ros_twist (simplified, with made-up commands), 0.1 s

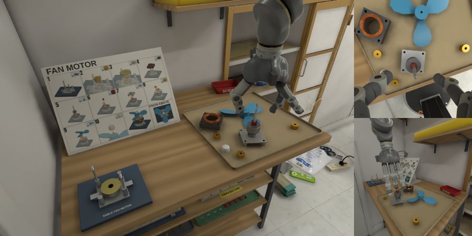R 544 22 138, 11 -8 -99, -39 -92 3, 79, tips 0 -52 176, 30 115 165, 0 51 179, -30 114 166. Base. Camera 117 463 488, 78 -32 -55, -41 -91 -5

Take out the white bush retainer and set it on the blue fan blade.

twist: {linear: {x: 0.000, y: 0.163, z: 0.128}, angular: {x: 0.03, y: 0.08, z: 0.86}}
gripper: {position: 0.091}
thumb: {thumb_x: 0.000, thumb_y: 0.000, thumb_z: 0.000}
index: {index_x: 0.000, index_y: 0.017, index_z: 0.000}
middle: {middle_x: 0.000, middle_y: 0.000, middle_z: 0.000}
ring: {ring_x: 0.000, ring_y: 0.000, ring_z: 0.000}
cmd_vel: {linear: {x: 0.000, y: 0.000}, angular: {z: 0.00}}
